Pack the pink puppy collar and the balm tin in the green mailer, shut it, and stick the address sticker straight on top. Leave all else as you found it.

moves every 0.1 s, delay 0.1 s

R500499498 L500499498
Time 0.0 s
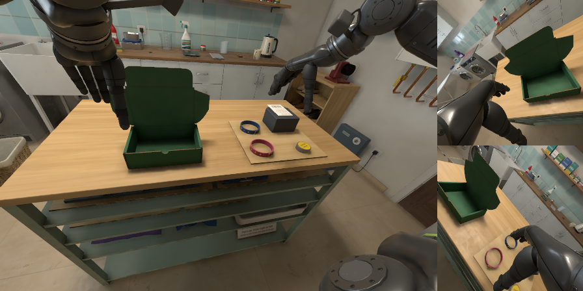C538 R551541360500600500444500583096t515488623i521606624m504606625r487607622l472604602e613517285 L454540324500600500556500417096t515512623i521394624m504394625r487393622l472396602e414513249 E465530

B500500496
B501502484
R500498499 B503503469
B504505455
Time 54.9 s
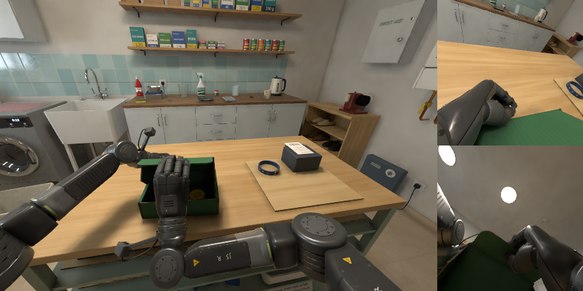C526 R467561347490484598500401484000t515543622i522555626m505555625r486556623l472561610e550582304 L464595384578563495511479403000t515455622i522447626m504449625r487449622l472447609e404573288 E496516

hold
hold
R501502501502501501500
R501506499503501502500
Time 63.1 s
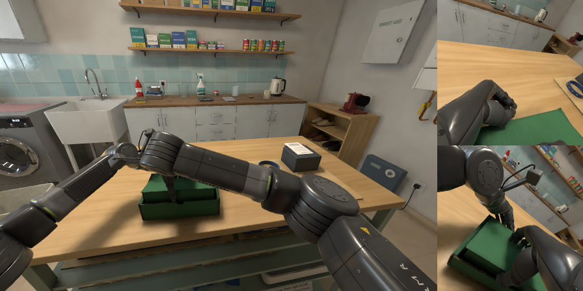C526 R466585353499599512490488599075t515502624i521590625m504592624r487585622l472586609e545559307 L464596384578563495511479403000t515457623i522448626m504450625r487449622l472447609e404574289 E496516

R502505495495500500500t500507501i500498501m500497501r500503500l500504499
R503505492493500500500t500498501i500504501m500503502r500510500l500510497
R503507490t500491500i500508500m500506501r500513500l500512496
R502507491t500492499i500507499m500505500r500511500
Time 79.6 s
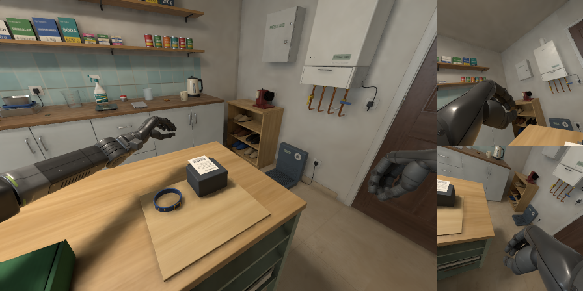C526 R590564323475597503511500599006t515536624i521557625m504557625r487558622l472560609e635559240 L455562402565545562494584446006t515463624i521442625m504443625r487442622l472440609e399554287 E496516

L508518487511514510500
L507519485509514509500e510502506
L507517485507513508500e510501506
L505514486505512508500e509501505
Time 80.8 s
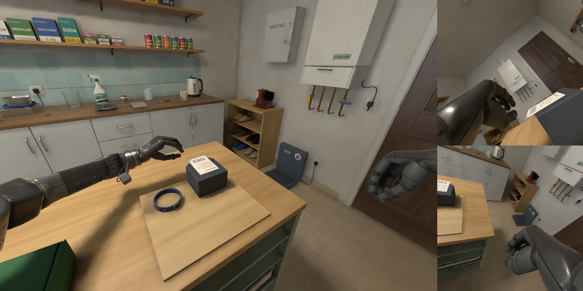C526 R590564323475597503511500599006t515536624i521557625m504557625r487558622l472560609e635559240 L462577390573550546458587473006t515463624i521442625m504443625r487442622l472440609e404556290 E496516

L501510500500501500500t500508500i500493500m500492500r500492500l500492500
L503520500r500492500
L504523501
L503519501
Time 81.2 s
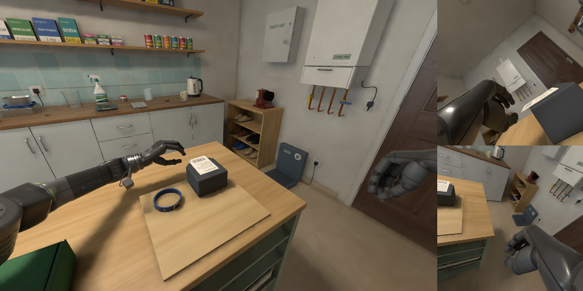C526 R590564323475597503511500599006t515536624i521557625m504557625r487558622l472560609e635559240 L463585391574550546458587473020t515471624i521436625m504435625r487434622l472433609e407561292 E496516

L508511502
L513503503
L514499503
L513499503
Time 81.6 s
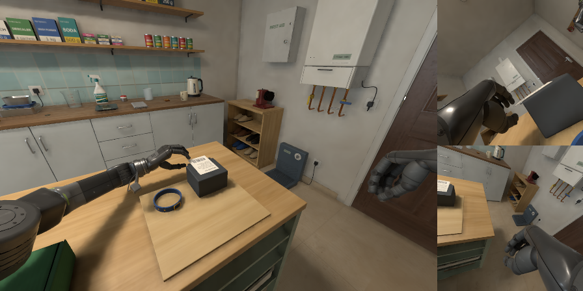C526 R590564323475597503511500599006t515536624i521557625m504557625r487558622l472560609e635559240 L468587392574550546458587474021t515471624i521435625m504435625r487434622l472432609e411564294 E496516

L511499503
L509499502
L504499500
L501498499
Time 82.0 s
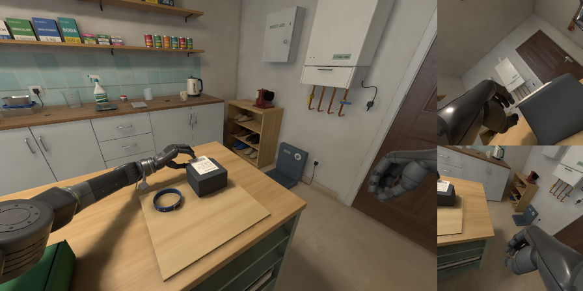C526 R590564323475597503511500599006t515536624i521557625m504557625r487558622l472560609e635559240 L472588394574550546458587473021t515471624i521435625m504435625r487434622l472432609e414565295 E496516

hold
Lt500499500i500501500m500503500r500503500l500503500
Lt500496500i500503500m500505500r500505500l500505500
L500499499m500505500r500505500l500505500
Li500504500m500505500r500505500l500505500
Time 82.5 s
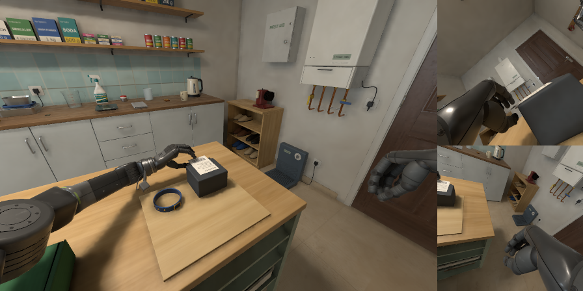C526 R590564323475597503511500599006t515536624i521557625m504557625r487558622l472560609e635559240 L472587394574550546458587473016t515469624i521437625m504439625r487438622l472436609e414565295 E496516

Lt500497500i500504500m500505500r500505500l500505500
Li500504500m500505500r500506500l501505500
Lt500497500i500504500m500505500r500506500l501505500
Lt500497501i500504501m500505500r500506500l500505500
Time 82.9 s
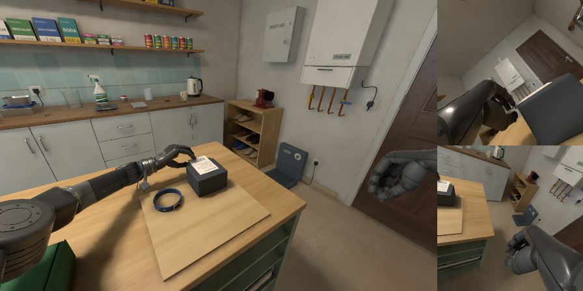C526 R590564323475597503511500599006t515536624i521557625m504557625r487558622l472560609e635559240 L472587394574550546458587473007t515466624i521442625m504445625r487445622l472443609e414565295 E496516

Lt500497500i500499500m500500499l500504500
Lt500496500m500499499
Lt500495500
hold
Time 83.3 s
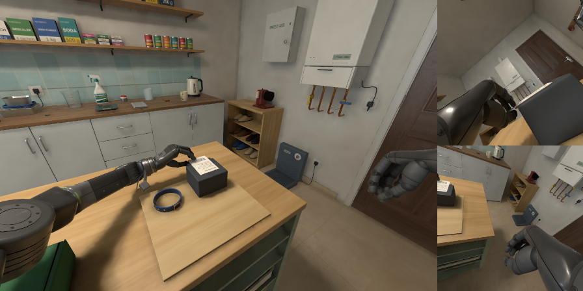C526 R590564323475597503511500599006t515536624i521557625m504557625r487558622l472560609e635559240 L472588394574550546458587473003t515461624i521441625m504445625r487449622l472447609e414565295 E496516

Lt500498500r500499500l500499500
Lt500496498i500504499m500502499l500500501
Lm500502500
L499497498t500498499r500501500l500501500
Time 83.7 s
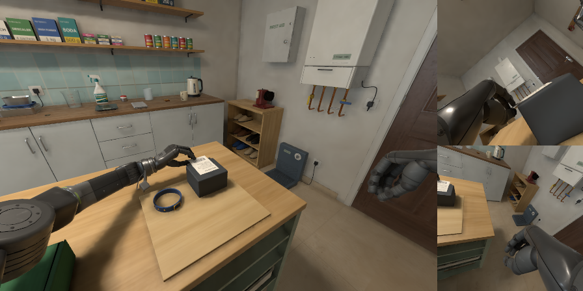C526 R590564323475597503511500599006t515536624i521557625m504557625r487558622l472560609e635559240 L472587394574550546458587473000t516457624i521442625m504446625r487449622l472447610e414565295 E496516

L500490497
L500483496t500498500
L501478494t500497499i500501500
L501476494t500498499e494481498
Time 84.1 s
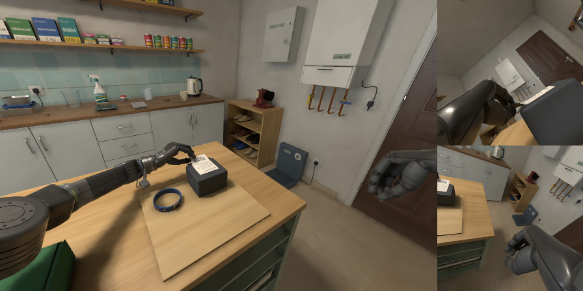C526 R590564323475597503511500599006t515536624i521557625m504557625r487558622l472560609e635559240 L473582393574550546458587473000t516457624i521444625m504446625r487450622l472448609e411561294 E496516

L502473494
L502471494500500501500t499499500i500502500
L503467492
L503466492
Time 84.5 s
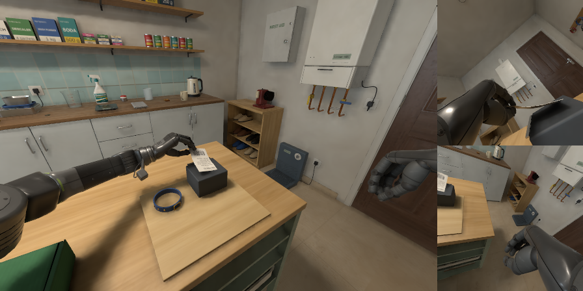C526 R590564323475597503511500599006t515536624i521557625m504557625r487558622l472560609e635559240 L474569390573551546457586473000t516457624i521444625m504447625r487450622l472448609e408551292 E496516

L503471493t500497499m500501499r500501500l500501500
L502479494i500502499
L501489496m500501500
Lt500499499
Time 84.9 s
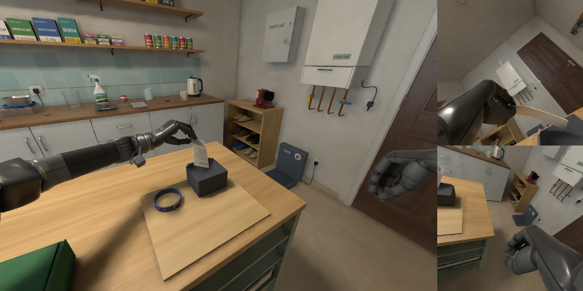C526 R590564323475597503511500599006t515536624i521557625m504557625r487558622l472560609e635559240 L475561388573551546457586473000t516456623i521445625m504447624r487450622l472448609e406546290 E496516

L499499499t500499500
hold
hold
B499502508
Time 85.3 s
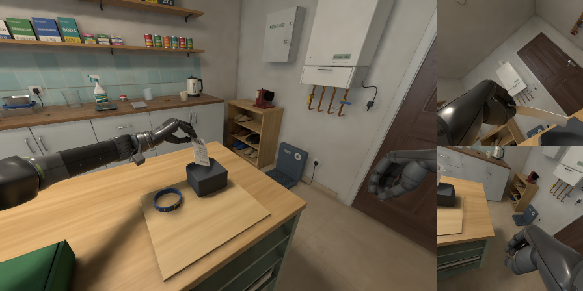C526 R590564323475597503511500599006t515536624i521557625m504557625r487558622l472560609e635559240 L475560388573551546457586473000t516457624i521445625m504448625r487451622l472449609e406545290 E496516

B497505523
Lt501498499 B494507539
Lt501497499 B492510552
B491512562
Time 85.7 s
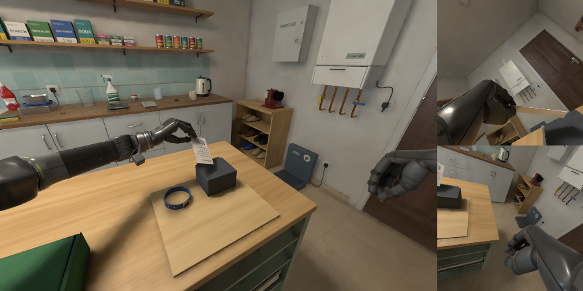C526 R590564323474597503511500599006t515536624i521557625m504557625r487558622l472560609e633559242 L475561388573551546457586473000t516456624i521445625m504448625r487451622l472449609e403545287 E496516

Lt501498499 B490513567
B489513570
B490513566
B491511559
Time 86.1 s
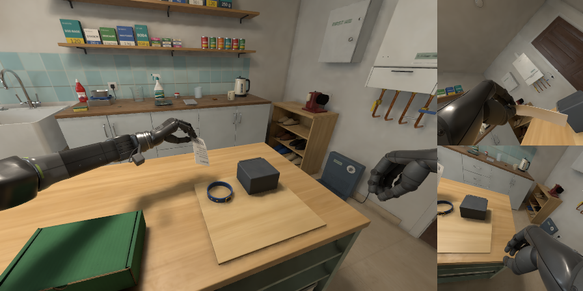C526 R590564323475597503511500599006t515536624i521557625m504557625r487558622l472560609e635559240 L475560388573550546457586473000t516456623i521445625m504448625r487451622l472449609e406545290 E496516

B492509549
B494507536
B497504520
hold
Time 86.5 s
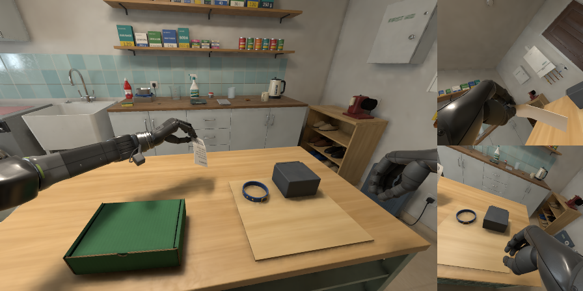C526 R590564323475597503511500599006t515536624i521557625m504557625r487558622l472560609e635559241 L476560388573550546457586474000t516456623i521445625m504448625r487451622l472449609e406546290 E496516

hold
hold
hold
hold
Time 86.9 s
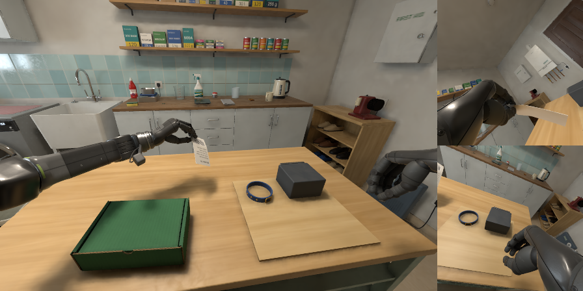C526 R590564323474597503511500599006t515536624i521557625m504557625r487558622l472560609e635559240 L476561388573551545457586473000t516456623i521445625m504448625r487451622l472449609e406546290 E496516

hold
hold
hold
R486500500 L492501487500504499500
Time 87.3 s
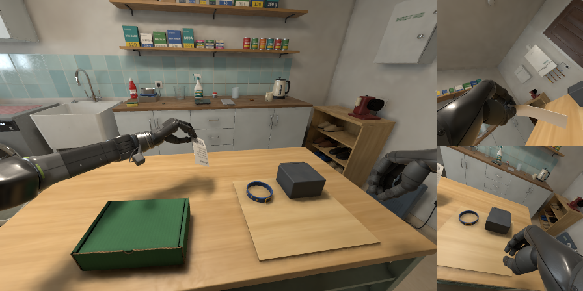C526 R590564323475597503511500599006t515536624i521557625m504557625r487558622l472560609e635559240 L476560388573551546457586473000t516456623i521445625m504448625r487451622l472449609e406546290 E496516

R471501501500499501500 L484503473500509498500
R457501502500498501500 L476504463501513498500
R450502503500498501500 L473505457501515498500
R448503504500497501500 L472506454500517497500t501498500i499503499m500501500
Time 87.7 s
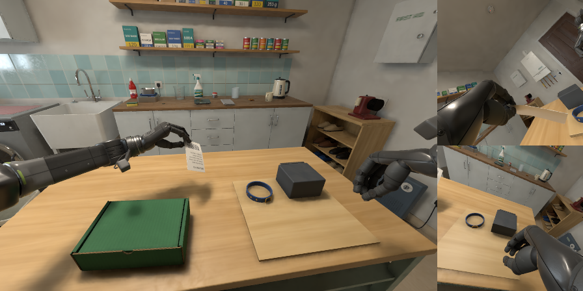C526 R576565324473596502509500600006t515536624i521557625m504557625r487558622l472560609e632561252 L469562376580548535456587481000t516456623i521445625m504448625r487451622l472449609e396546284 E496516

R448504504 L473506453500517497500t501497500e480501485
R447504504500498501500 L473507452500517498500t501496499
R447503504501497501500e478502540 L473506453500518497500t501495498i500504499
R448503503500497501500e474499539 L473506453500518497500m500501499
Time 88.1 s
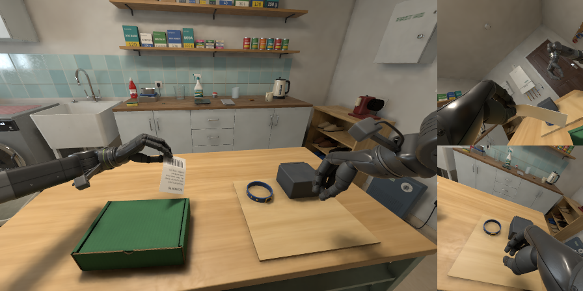C526 R554567327472596501506500600006t515536624i521557625m504557625r487558622l472560609e623562270 L457565355588545515456589492000t516456624i521445625m504448625r487451622l472449609e387547276 E496516

R448503503500498502500 L474506454500517498500
R448503504500498502500 L475505455501517498500
R448503504500498501500 L478508459500516498500e488513489
R449503504501498501500 L486514476500511498500
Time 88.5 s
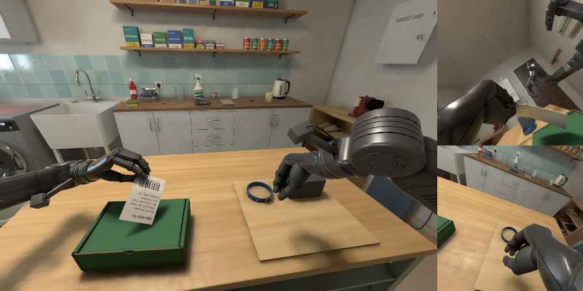C526 R531569329470595500502501600006t515536624i521557625m504557625r487558622l472560609e609562287 L447568336591542494458591503000t516456623i521445625m504449624r487451622l472449609e381551270 E496516

R448504504501498501500 L494521494
R449504504500498502500 L500523507500502500500
R449503504500497502500e459496523 L503524511t501498500i500503499
R449503504e459495520 L503522510500501500500i500502499
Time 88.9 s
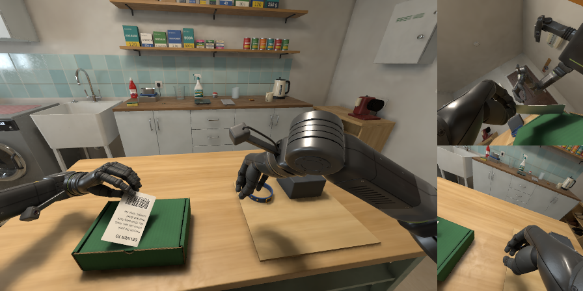C526 R508571331469595499499501600006t515536624i521557625m504557625r487558622l472560609e591561299 L444578334590541487460591506000t516456623i521445625m504449624r487451622l472449609e384557274 E496516

R449503503501498502500e459497517 L502518507
R450503503501498502500 L502510504
R453503503500498501500 L502503501
R462502502500498501500 L501499499
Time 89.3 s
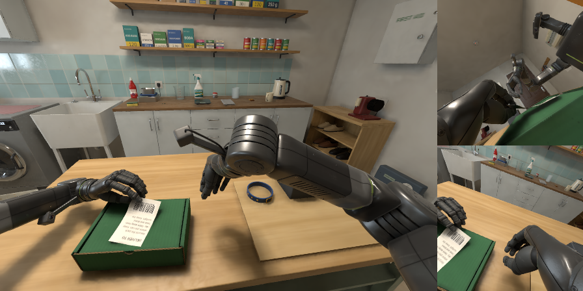C526 R486573333467594498495500600006t515536624i521557625m504557625r487558622l472560609e573560305 L445585337590540486460592506000t516456624i521445625m504449624r487451622l472449609e387561278 E496516

R474501501
R488500500
R498499500501500501500
hold
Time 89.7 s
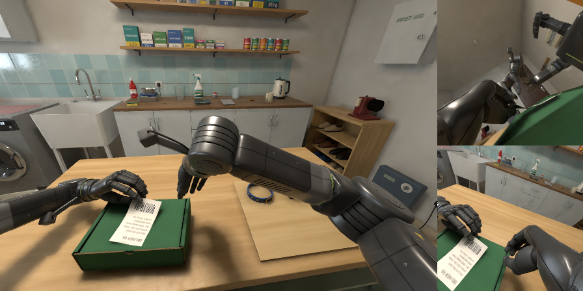C526 R476574334466594498494500600006t515536624i521557625m504557625r487558622l472560609e567560306 L445585337590540486460591506000t516456624i521445625m504449624r487451622l472449609e388561278 E496516

hold
hold
hold
hold
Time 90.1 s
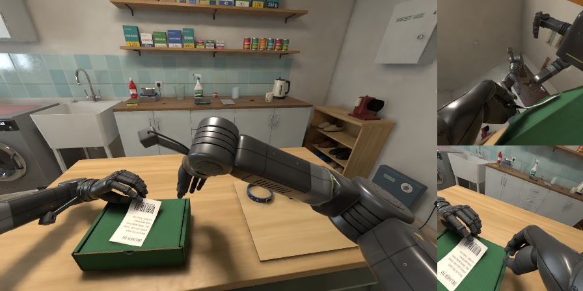C526 R476574334466594498494500600006t515536624i521557625m504557625r487558622l472560609e567560306 L445585337590541486460591506000t516456624i521445625m504449624r487451622l472449609e387561278 E496516

R502499499 L502499499
hold
R502499499
hold
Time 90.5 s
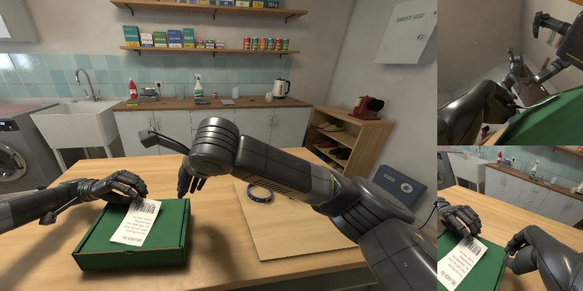C526 R476574334466594498494500600006t515536624i521557625m504557625r487558622l472560609e567560306 L445585337590541486460591506000t516456624i521445625m504449624r487451622l472449609e387561278 E496516

hold
L498496497500496500500
L495494496500492500500
L493495495500490500500
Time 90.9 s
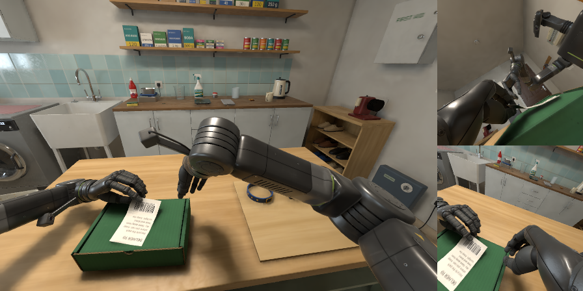C526 R476574334466594498494500600006t515536624i521557625m504557625r487558622l472560609e567560306 L443584336591540493460591503000t516456624i521445625m504449624r487451622l472449609e384559274 E496516

L494498495500490500500
L495500495500491500500
L496501495500492501500
L498500496
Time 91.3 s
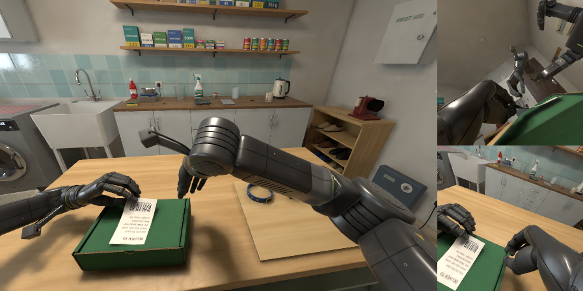C526 R476574334466594498494500600006t515536624i521557625m504557625r487558622l472560609e567560306 L441584335591541505459591497000t516456624i521445625m504449624r487451622l472449609e378558267 E496516

L500499498500498500500
hold
hold
R490501491500500497500 L501499500
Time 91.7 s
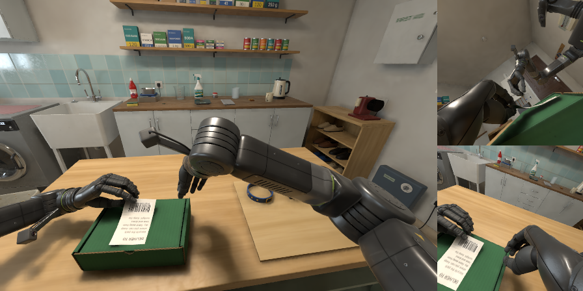C526 R476574334466594498494500600006t515536624i521557625m504557625r487558622l472560609e567560306 L441584335591541506459591497000t516456624i521445625m504449624r487451622l472449609e377558265 E496516

R478502482500500494500e473488503 L501500501501499500500
R469502476500499492500e466476501 L501500501
R466503474499500491500e462473499 L501500500500500500500
R466503474499500491500e458469495
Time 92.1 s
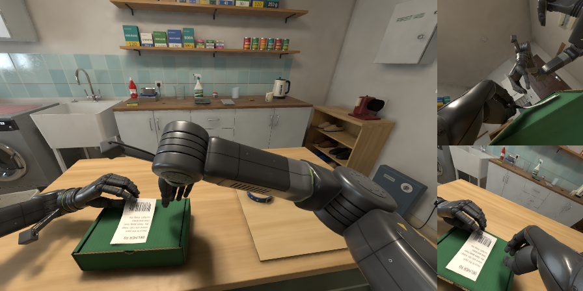C526 R464575325477597497494501600006t515536624i521557625m504557625r487558622l472560609e553551307 L441584336591540507460591497000t516456624i521445625m504449624r487451622l472449609e377559266 E496516

R467504474500500491500e459467491
R468502475500500492500e459467487 L501497499
R469504475499500492500e460471484
R477507482500500494500e469476485
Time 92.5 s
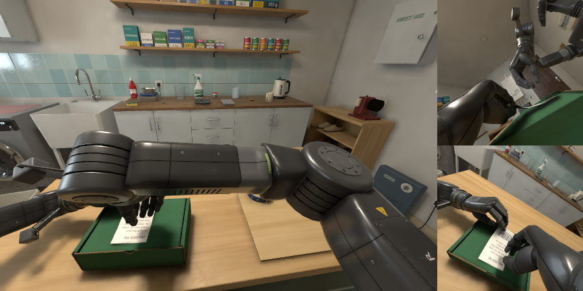C526 R449578313491600496494503600006t515536624i521557625m504557625r487558622l472560609e535538302 L441584336591540506460591497000t516456624i521445625m504449624r487451622l472449609e377559266 E496516

R488510490500500497500e482485490 Le501499501
R496512495500500499500e492496496
R500512498
R501514499
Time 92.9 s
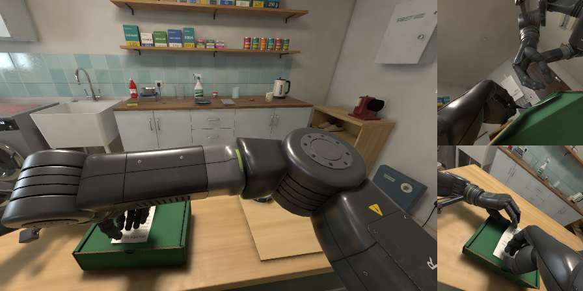C526 R447583312493600496494503600006t515536624i521557625m504557625r487558622l472560609e531534299 L441584336591541506460591497000t516456624i521445625m504449624r487451622l472449609e378558266 E496516

R501514499
R501514499
R501512499
R501507498 L502497500
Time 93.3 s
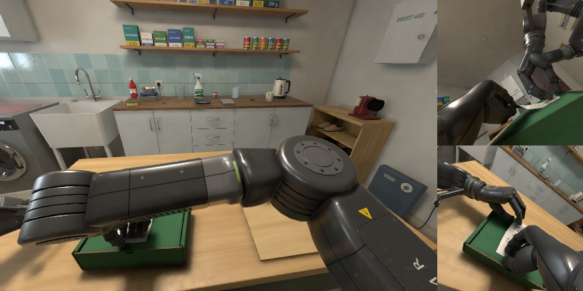C526 R447588312493600497494502600005t515536624i521556625m504556624r487558622l472560609e530537300 L441584336591541506459591497000t516456624i521445625m504449624r487451622l472449609e377558266 E496516

L503496502
L503495504t500499500i500501500
Ri500501501m500502502 L502494505t499500500i500499500m500499500r500499500l500499500
Rm499503502 L502494504t498500499i500498500m500498500r500498500l500498500
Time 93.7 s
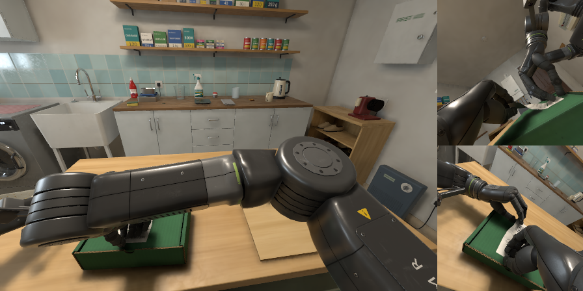C526 R447588312493600498494502600005t515536624i521556625m504556624r487558622l472560609e530537300 L442583337591541506459591497000t519459625i521444625m504449624r487450622l472448609e378558267 E496516

L502496503t497500499i500497500m500497500r500497500l500497500
Ri501502501m499504502 L501497503t496500499i500497500m500497500r500497500l500497500
Lt495505499i500494500m500494500r500493500l500494500
Rm500504503 Lt494509499i500493500m500491501r500488500l500490500
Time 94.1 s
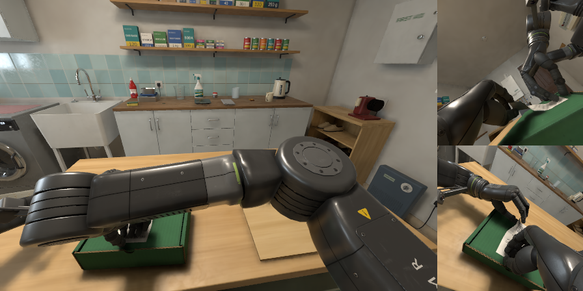C526 R446588312493600498494502600005t515536624i521556625m504556624r487558622l472560609e530537300 L442583338591541506459591497009t519465625i521439625m504443624r487444622l472442609e379558268 E496516

Rm500505503 L500498502t493509498i500496500
Ri500503501 Lt494506499l500494500
Lt494503499i500501500l500497500
L499497501t494500499m500499500
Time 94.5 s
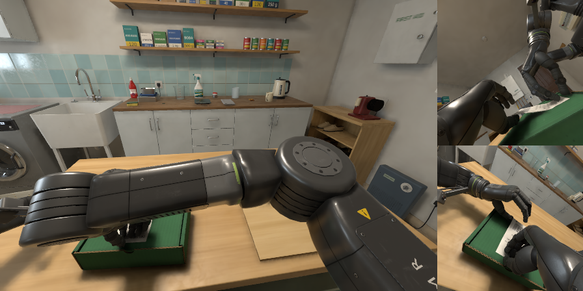C526 R446588312493600498494502600005t515536624i521556625m504556625r487558622l472560609e530537300 L442583339591541506460591497022t516474624i521437625m504437625r487436622l472435609e379558269 E496516

Ri500503501m500505503
Rm500506503 Lt495498499
Ri500503501 Lt495497500
Ri500504501 L500498502t495496500
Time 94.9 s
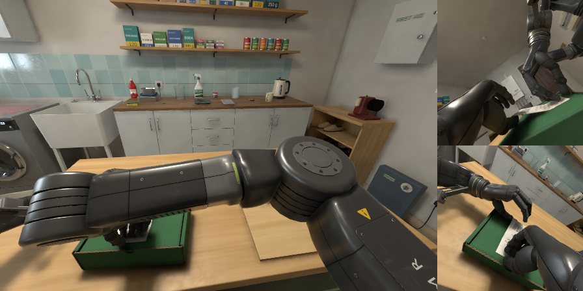C526 R446588312493600498494502600005t515536624i521557625m504557625r487558622l472560609e530537300 L442582339591541506460591497022t515473624i521437625m504437625r487436622l472434609e379558269 E496516

Rm500506504 Lt496495500
Lt500497500
Lt504499500
Rm500507504
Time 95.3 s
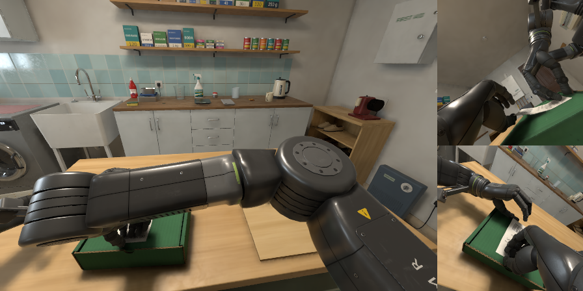C526 R446588312493600497494502600005t515536624i521557625m504556625r487558622l472560609e530537300 L442582339591541506460591497017t513469624i521437625m504437625r487436622l472434609e379558269 E496516

hold
L499498499500499500500
L490498498500497500500
Ri500504501m500508504 L479497496500494500500
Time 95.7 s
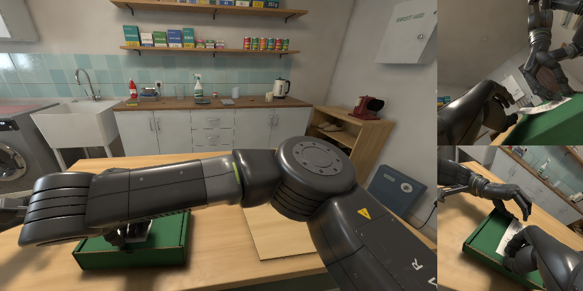C526 R446588312493600497494502600005t515536624i521557625m504556625r487558622l472560609e530537300 L440582339591541508460591496017t515469624i521437625m504437625r487436622l472434609e378558267 E496516

L472494493500491500500
R501505498 L469490490500490500500e483492471
R501495498 L468484484500489500500
R501485502 L468479479500489500500t500505500i500496500m500496500r500496500l500496500
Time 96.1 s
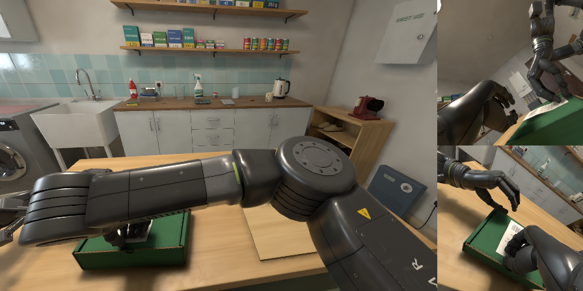C526 R447588312494600497494503600008t515536624i521560626m504559627r487558622l472560609e530537300 L427578335589540522461591490017t515469624i521437625m504437625r487436622l472434609e370556254 E496516

R504482518i500499500m500505503 L468478476500489500500t500510500i500490500m500490500r500491500l500490500
R507489531i500497499m500496498e509498502 L471478477500489500500t500515500i500486500m500486500r500487500l500487500
R507504526m500494496 L478483483500492501500i500488500m500489500r500489500l500489500
R503516512m500495497 L486489489500495501500
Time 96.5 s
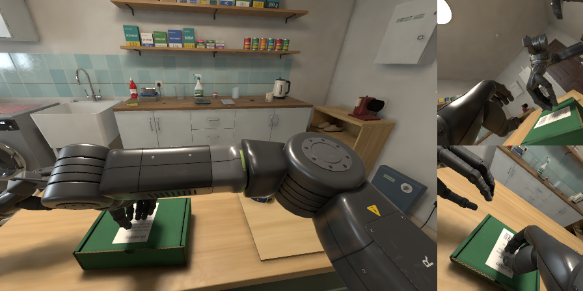C526 R448584322493600496494503600008t515536624i521558625m504560626r487558622l472560609e533536301 L414570327584541535462591484045t515483624i521423625m504423625r487423622l472421610e364556235 E496516

R501517503 L493494494500497500500
R501511500500500500500m500499500 Lm500499500
R501507498
R501505497
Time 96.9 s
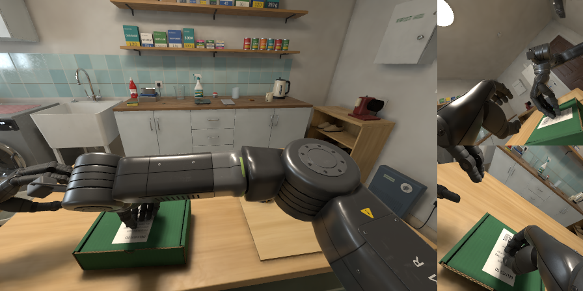C526 R448588323493600497494502600005t515536624i521556625m504556624r487558622l472560609e533539302 L412569326583541537463591483050t515485624i521421625m504421625r487421622l472419610e363557232 E496516

R501495497i500501501
R501485500m500502502
R500484516
R499492529
